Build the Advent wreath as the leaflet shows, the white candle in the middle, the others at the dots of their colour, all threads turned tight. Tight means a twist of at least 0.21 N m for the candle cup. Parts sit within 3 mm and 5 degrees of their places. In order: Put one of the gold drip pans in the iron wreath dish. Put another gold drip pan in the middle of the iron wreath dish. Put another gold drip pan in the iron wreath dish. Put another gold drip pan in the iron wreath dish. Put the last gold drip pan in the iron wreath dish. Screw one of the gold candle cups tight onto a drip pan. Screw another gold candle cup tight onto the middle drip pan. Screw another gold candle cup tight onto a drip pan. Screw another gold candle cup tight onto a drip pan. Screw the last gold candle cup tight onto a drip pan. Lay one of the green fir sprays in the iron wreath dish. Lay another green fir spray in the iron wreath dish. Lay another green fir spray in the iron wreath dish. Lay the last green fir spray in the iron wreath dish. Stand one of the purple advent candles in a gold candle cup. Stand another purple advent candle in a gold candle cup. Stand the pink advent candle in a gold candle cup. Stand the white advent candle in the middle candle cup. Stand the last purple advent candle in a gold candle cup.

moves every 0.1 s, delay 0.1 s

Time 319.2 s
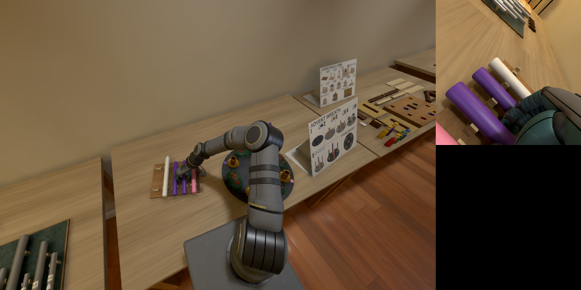C548 R459683359500600499401500487016t513526604i518555605m504555605e532584333 E478548

R504463512510509501500
R508460522519518501500
R514462531527526499500
R520465533532530497500
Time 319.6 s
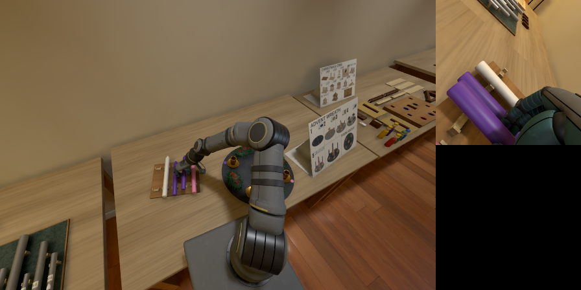C548 R459674362500600507400500494016t513526604i518555605m504555605e534576328 E478548

R527468533534532494500
R532469532535532492500e456458455
R536470530535533489500e451468457
R540470529534533486500
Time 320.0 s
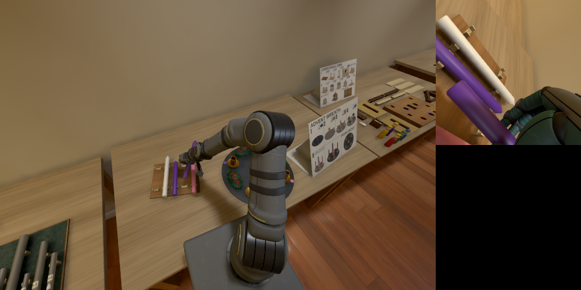C548 R467664373512591539404501527016t513526604i518555605m504555605e526561316 E478548

R546473526533533482500
R550476523531533479500
R554481518529533476500
R557485515526534473500
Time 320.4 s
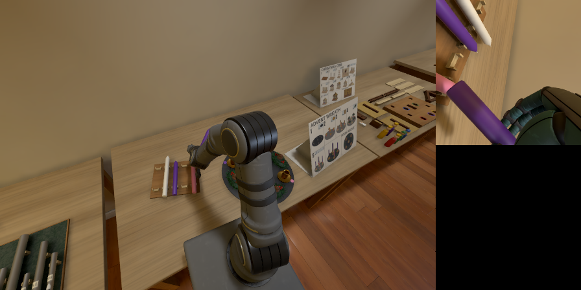C548 R481654383542569559419499559016t513526604i518555605m504555605e514556307 E478548

R561490511523534470500
R563494507521533469500
R563500502517531469500e478535530
R559505498514527471500e482538530
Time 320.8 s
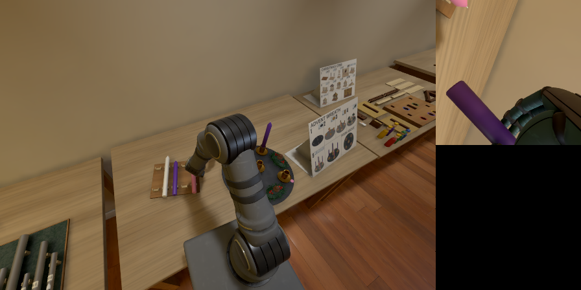C548 R500649387578536551446500584016t513526604i518555605m504555605e506562312 E478548

R550510495510522476500
R538512495507516482500
R523510496504510489500
hold
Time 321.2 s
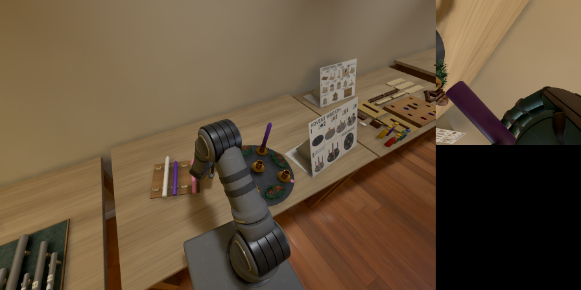C548 R518650385595507531469500595016t513526604i518555605m504555605e501572320 E478548

hold
R502500500500501499500
hold
hold
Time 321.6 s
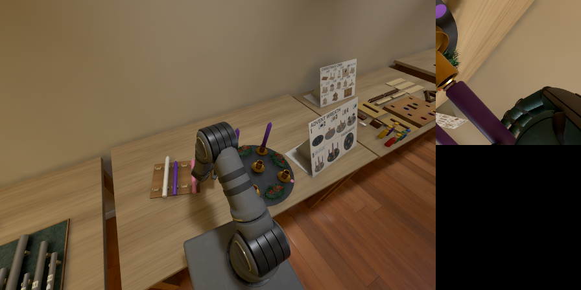C548 R520651384596501526474499596016t513526604i518555605m504555605e500575322 E478548

R500501501499500499500
R500503501
R501505501498500499500
R501507501
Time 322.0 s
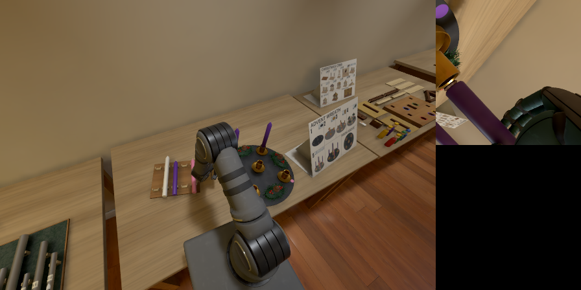C548 R520652384597501526474500597016t513526604i518555605m504555605e500576322 E478548

R501507501
R501508501
R500508500
R500508500t501516495
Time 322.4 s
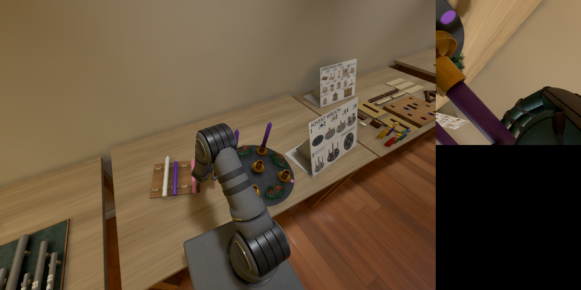C548 R521654384597500526474502597016t513526604i518555605m504555605e499577323 E478548

R500507500
R501507500
R501508500
R501508500
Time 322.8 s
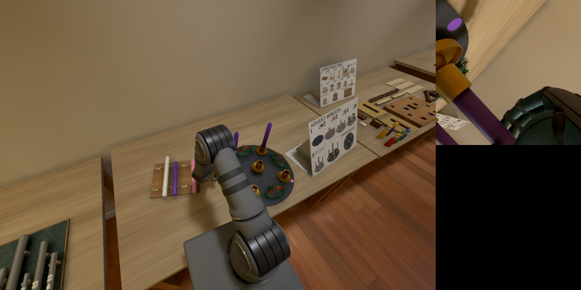C548 R521657384597500526474502597016t513526604i518555605m504555605e498579324 E478548

R500508500
R500508500
R500507500
R501507500
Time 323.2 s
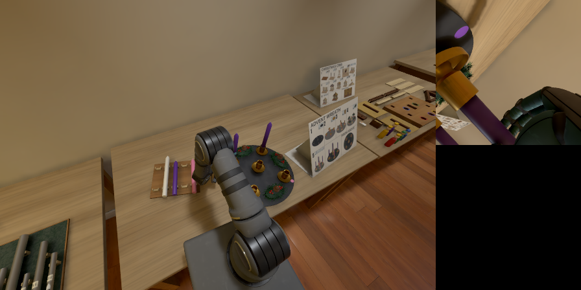C548 R520659384597500526474502597016t513526604i518555605m504555605e498582325 E478548

R501506500
hold
hold
hold
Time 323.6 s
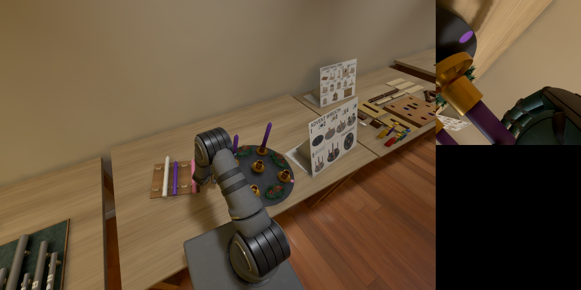C548 R521661384597500526474501597016t513526604i518555605m503555605e497583326 E478548

Rt500511496i499493498m500496498
R500500501t500503500i500498500m500499500
R500499501t500499500i500501500m500501500
Rt500499500i501501500m500502500
Rt500498500i500502500m500502500
R501499500t500498500i500502500m500503500
Rt500492500i500507500m500506500
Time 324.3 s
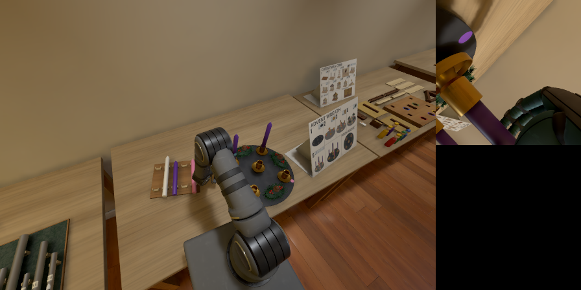C548 R520661385597500526474502597021t512524604i518557605m503557605e497583326 E478548

hold
Ri500504500
hold
R495499499
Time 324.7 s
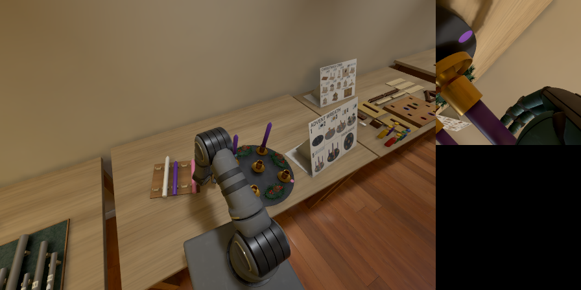C548 R521661385597500526474502597034t512517604i518563605m503563605e497583326 E478548

R484499496
R477500493500504504500t500499500i500501500
R477501490498512510500
R481502490498521518500
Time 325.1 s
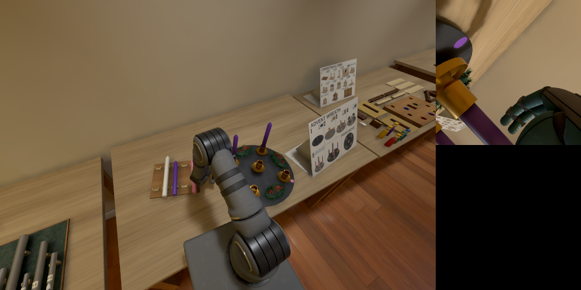C548 R517661383597501525475502597035t512516604i518563605m503563605e496583325 E478548

R485503489498528524500
R484503489499531528500
R482503488501533529500
R479503487504534529500
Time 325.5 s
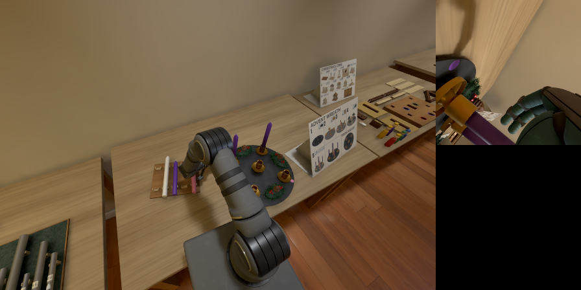C548 R511662379597523500500500600036t512515604i518564605m503563605e498582325 E478548

R476503486507535528500
R473503486509535527500
R471503485512535526500
R469503485514535524500
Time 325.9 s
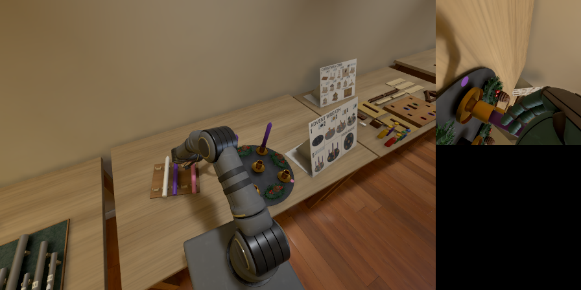C548 R504664374579552469537500593036t512515604i518564605m503563605e500582327 E478548

R468503485516535523500
R465503485518535521500
R464503484519536519500
R463504484521536517500
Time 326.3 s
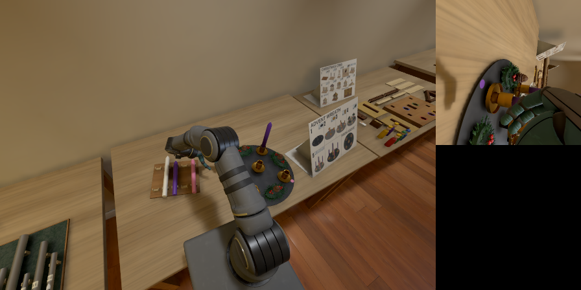C548 R492666369548576456569500573036t512515604i518564605m503563605e501582327 E478548

R462504484522536514500
R463505485523534512500
R465506487521532509500
R471507490518527507500
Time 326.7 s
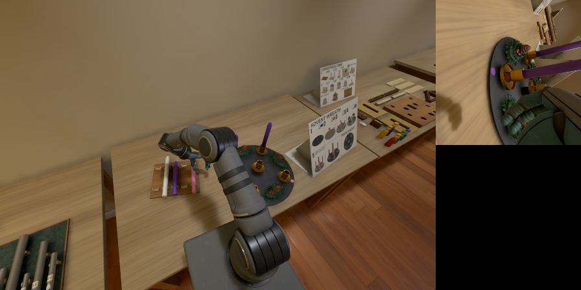C548 R479668364517591463591499541036t512515604i518564605m503563605e500582326 E478548

R477508493514521504500
R485506495510514502500
R492504497
hold
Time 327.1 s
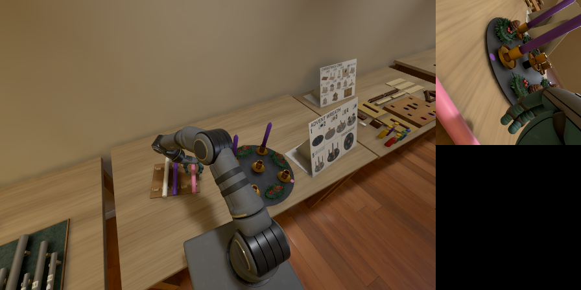C548 R470671361504597477599500516036t512515604i518564605m503563605e497583325 E478548

R500500500501501501500
R501500501
hold
hold
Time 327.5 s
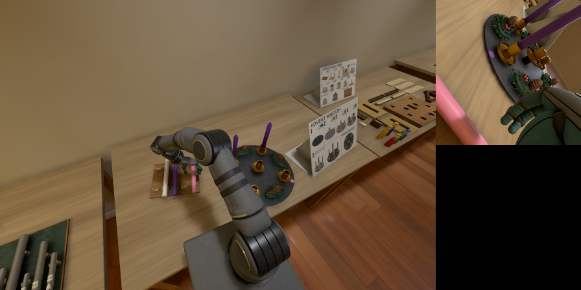C548 R469671361503598480599500513036t512515604i518564605m503563605e496583325 E478548

R501508501
R501515501
R501522501
R501524501t501503500i500498500m500498500
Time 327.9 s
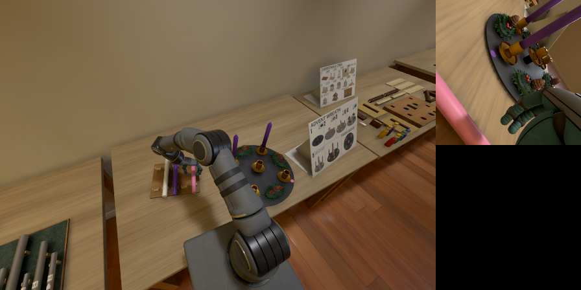C548 R470673361502598480599500513036t512515604i518564605m503563605e496584326 E478548

R501524501t501508500i500492500m500492500
R500521501t500511500i500489500m500489500
R500514500t500510500i500489500m500490500
Rt500504500i499498500m500499500
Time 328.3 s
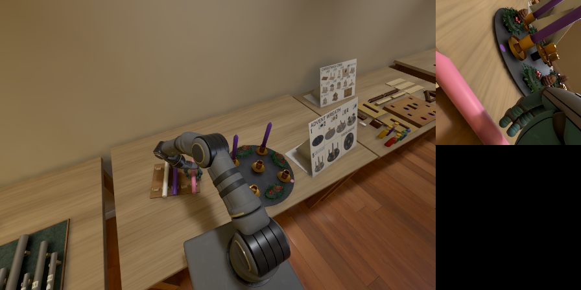C548 R470681362503598479599500513024t513521604i518558605m503557605e495589327 E478548

Rt501510497i499496498m500499499
R501502500t502519494i499492497m500497498
Rt502519494i500490497m500495498
Rt502518494i500489497m501493498
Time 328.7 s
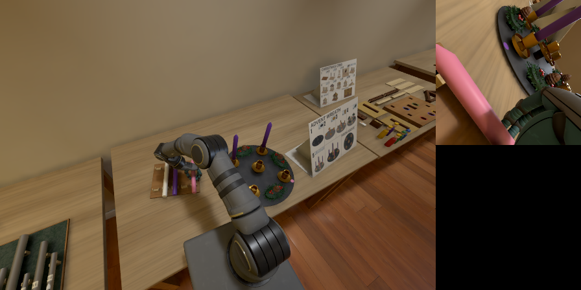C548 R470682362502598480599500513017t513525604i517555605m503555605e494590327 E478548

Rm501492498
hold
R501494500
R500482500
R509469496504506500500
R524459488510516500500
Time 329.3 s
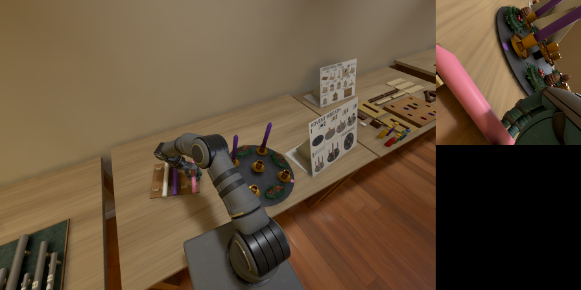C548 R470681362502598480599500513017t513525604i518554605m504555605e495589327 E478548

R543456481517526500500
R558458477523533498500
R569463478526536496500
R576467480528537493500
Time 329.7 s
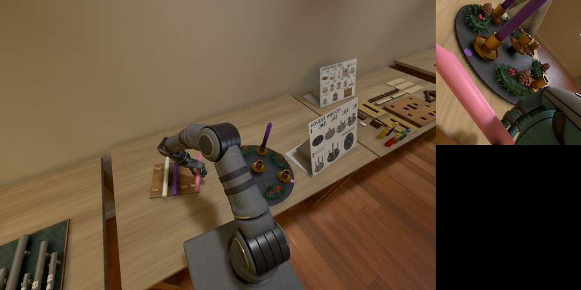C548 R479668358499600494600500492017t513525604i518554605m504555605e503573322 E478548

R581470484528536490500
R583473488527534487500
R584476492526531485500
R584479495525528483500
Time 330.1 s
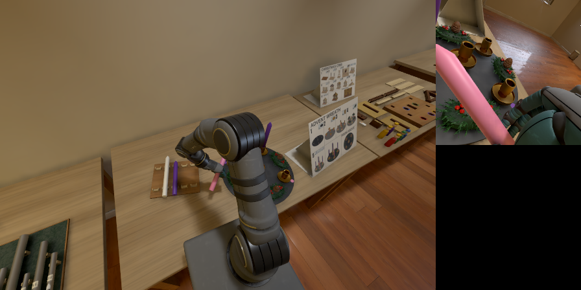C548 R504659353511597523589500455017t513525604i518554605m504555605e511559311 E478548

R585481498524526481500
R585484501523523479500
R585486504522520477500
R585489507521517476500
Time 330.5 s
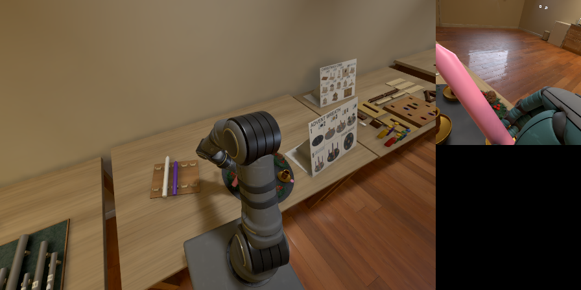C548 R531652353538583540573501431017t513525604i518554605m504555605e516555306 E478548

R585492510521514474500
R585495513521511473500
R582498515521508472500
R576501516520504472500
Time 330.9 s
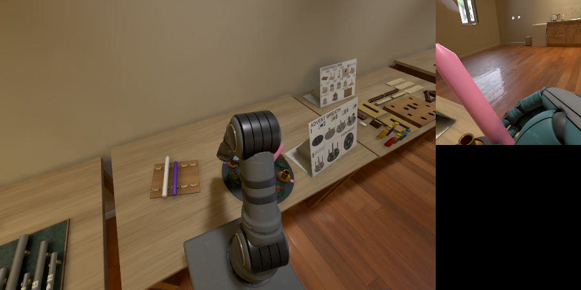C548 R558649356564560548560500420017t513525604i518554605m504555605e518558311 E478548

R564505515518501475500
R548509514515499479500
R531510511510498485500
R517507506506499491500
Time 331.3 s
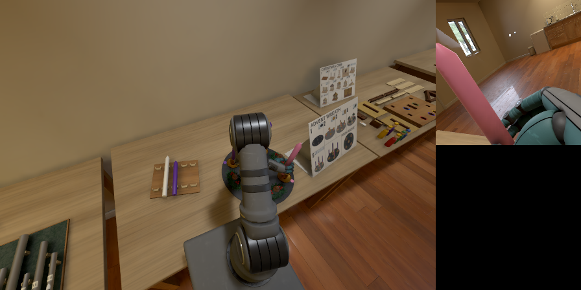C548 R580649360579530554557500418017t513525604i518554605m504555605e518568322 E478548

hold
hold
hold
hold
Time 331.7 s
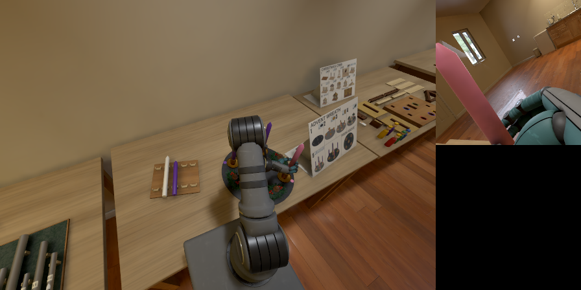C548 R584650362580521556557500418017t513525604i518554605m504555605e518573326 E478548

R500501501
R500503501499500502500
R500506502498500502500
R500507501
R500508501499500501500
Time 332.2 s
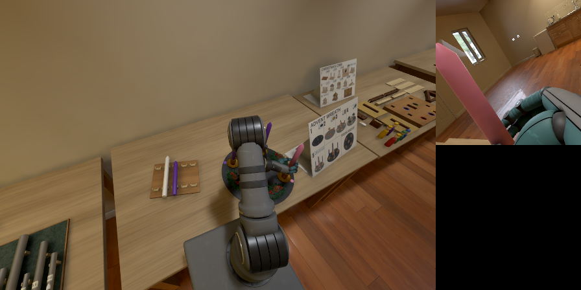C548 R584651362580522556557500418017t513525604i518554605m504555605e518573327 E478548

R500507500
R500507500
R501507500
R501508500
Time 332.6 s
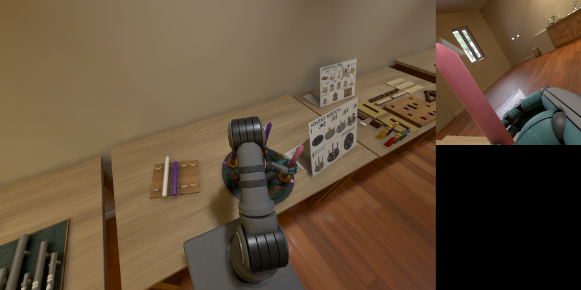C548 R584654362580523556557500418016t513525604i518554605m504554605e518575328 E478548

R500508500
R500508500
R500508500
R500508500
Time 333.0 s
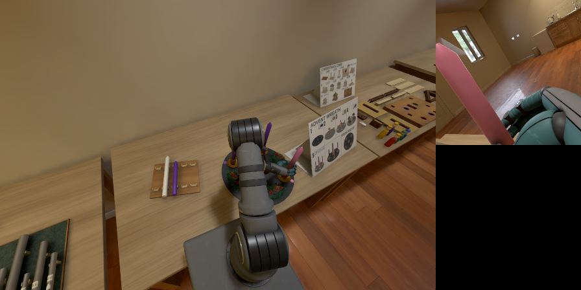C548 R584656362580523556557500418016t513525604i518554605m504554605e518577329 E478548

R500508501
R500507501
R500507500
R500507500
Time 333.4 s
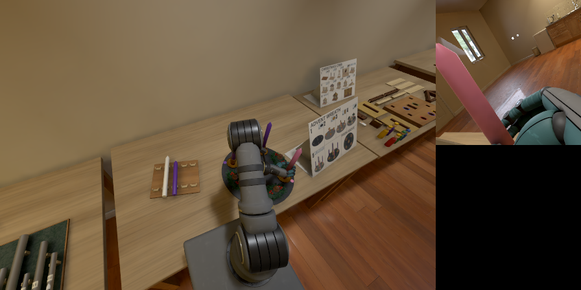C548 R584659362580523556557500418016t513525604i518554605m504554605e518579330 E478548

hold
hold
R500500501
hold
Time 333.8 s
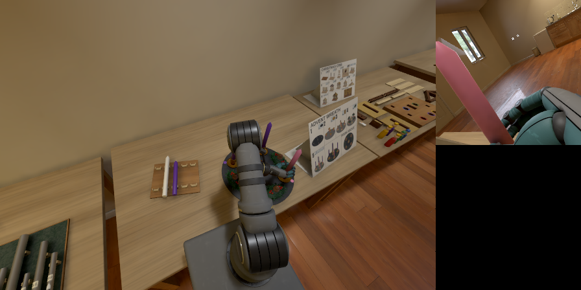C548 R584660362580522556557500418016t515525604i519554605m504554605e518580331 E478548

hold
R501500500
hold
hold
Rt500514496i499492498m500494498
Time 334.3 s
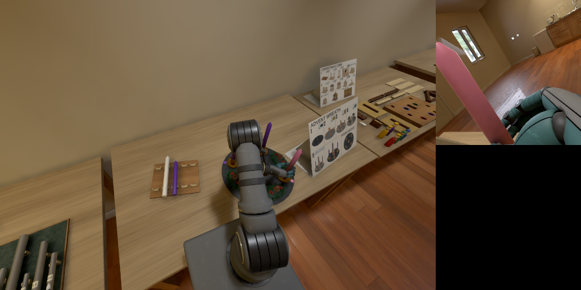C548 R584660362580523556557500418016t514525604i518554605m504554605e518580331 E478548

R500499501t500505499i500497499m500498499
Rt500499500i500501500m500501500
R500498501t500499500m500502500
Rt500499500i500502500m500502500
Rt500498500i500502500m500502500
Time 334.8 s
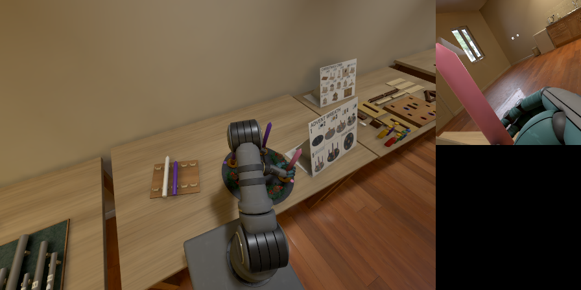C548 R584659362580523556557500418020t514523605i518556605m504556605e518579331 E478548

Rt500494500i500506500m500506500
Rt500492500i500507500m500507500
Rt499494500
Ri499503500
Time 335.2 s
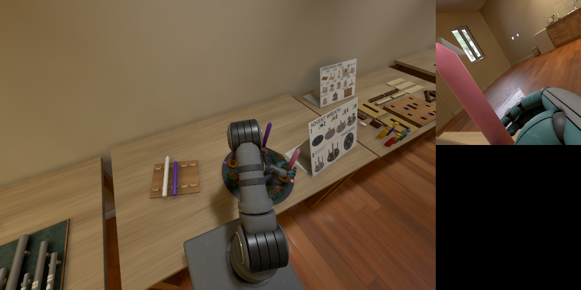C548 R584659362580523556557500418030t514519605i518561605m504561605e518579330 E478548

hold
hold
Rt500499500
hold
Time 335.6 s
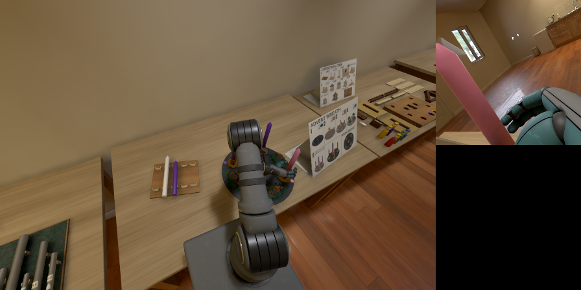C548 R584659362580523556557500418035t513516605i518563605m504564605e518579330 E478548

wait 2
R491497493
R480494488499500501500
R461492488496498505500
R445492493492496510500
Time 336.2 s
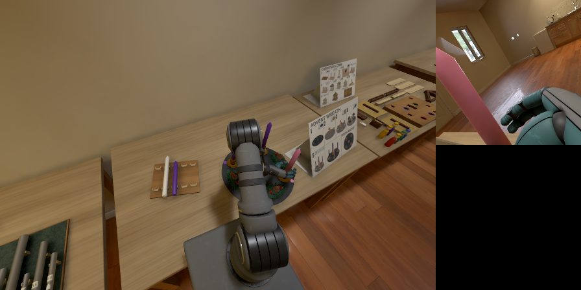C548 R582659361580523556558500418036t513515605i517563605m504564605e517578330 E478548

R431494500488493516500
R424496505485492519500
R420499508483490521500
R418501509482489521500
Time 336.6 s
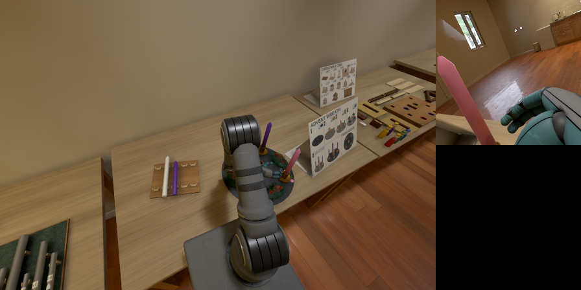C548 R563657360572540557562500422036t513515605i517563605m504564605e514569323 E478548

R418503509481488520500
R417504508481488519500
R417505507480487518500
R417506506480486517500
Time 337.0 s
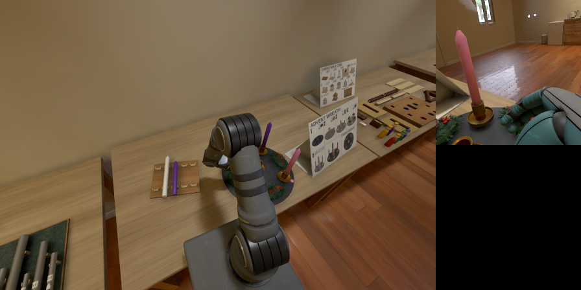C548 R537658362554564554571500430036t513515605i517563605m504564605e511564318 E478548

R417508504480485516500
R418509503481484515500
R418509502481483514500
R418509501480482513500
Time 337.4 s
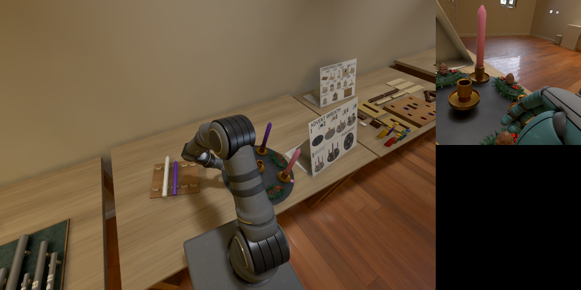C548 R510661363533583545581499442036t513515605i517563605m504564605e507566318 E478548

R418510499480481511500
R418511498481479510500
R418511496481478508500
R418510494482477507500
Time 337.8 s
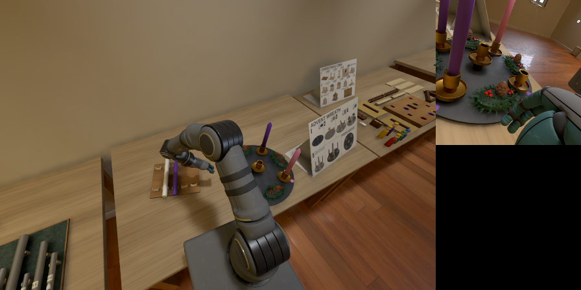C548 R483665363515594531591499459036t513515605i517563605m504564605e501573321 E478548

R418510491482476505500
R419510489483474504500
R425509488485474503500
R434508487488475502500
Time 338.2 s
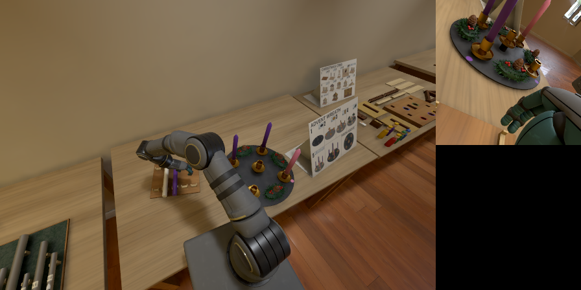C548 R457668360503599514599499484036t513515605i517563605m504564605e490585322 E478548

R448508488491479501500
R462507490494484500500
R478505493496490500500
hold
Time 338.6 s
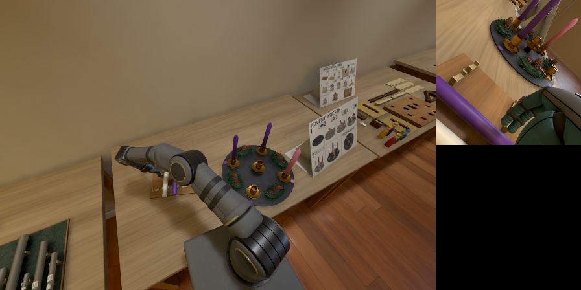C548 R438671356500600502600499508036t513515605i517563605m504564605e479598318 E478548

R497501499
R500500500500499501500
hold
hold
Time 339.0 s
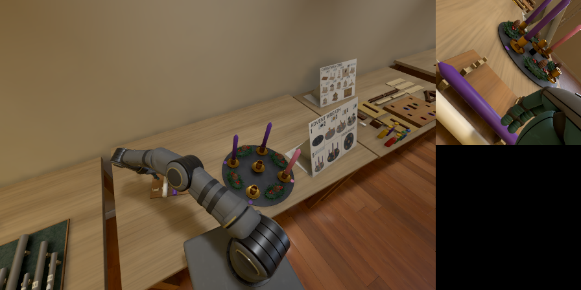C548 R436671355500600500599500513036t513515605i517563605m504564605e477601316 E478548

hold
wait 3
R500499501
hold
hold
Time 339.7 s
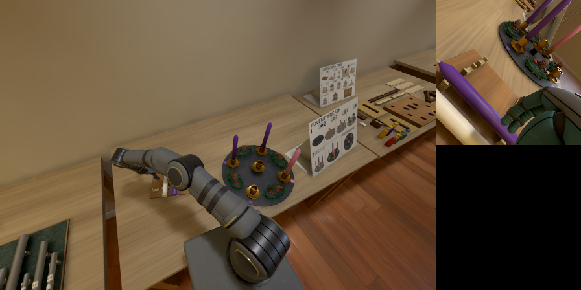C548 R436671355500600500599500513036t513515605i517563605m504564605e477600317 E478548

hold
hold
R502507498
R502515497
R503522496
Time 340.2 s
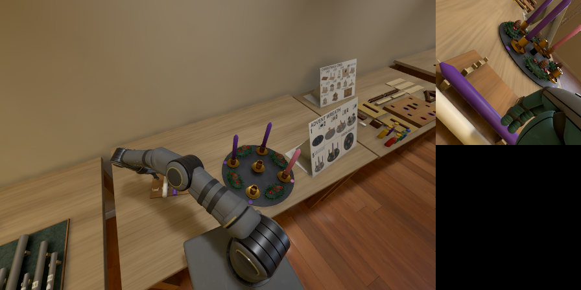C548 R435672355500600500599500513036t513515605i517563605m504564605e477601317 E478548

R502525497t500503500i500498500m500497500
R502523498t500509500i500492500m500491500
R501521499t500512500i500488500m500488500
R501514500t500502500i500498500m500499500
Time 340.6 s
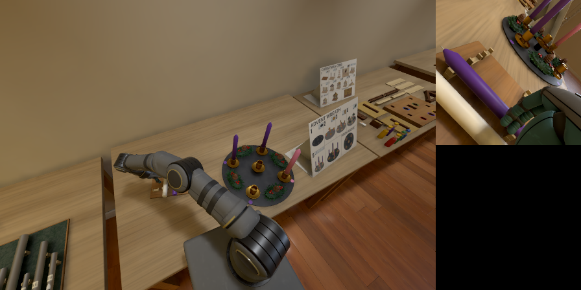C548 R436679354500600500599500513031t513518605i517561605m504561606e477604317 E478548

Rt500508498i500495499m500497499
Rt501515495i500492497m500496497
Rt502521493i500487496m500492497
Rt502518494
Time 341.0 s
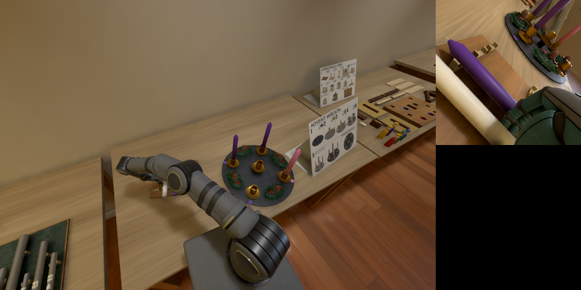C548 R436683354500600500599500513018t513525604i518555605m504556605e476606316 E478548

hold
hold
R501487500
R503474501501501500500
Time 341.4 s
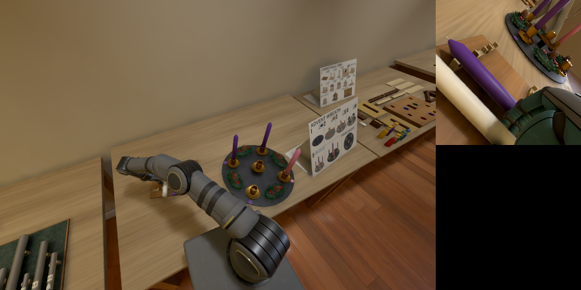C548 R436683354500600500599500513016t513526604i518554605m504555605e476607316 E478548

R515463502507506501500
R531459503514512501500
R551457505523518500500
R566458506530523499500
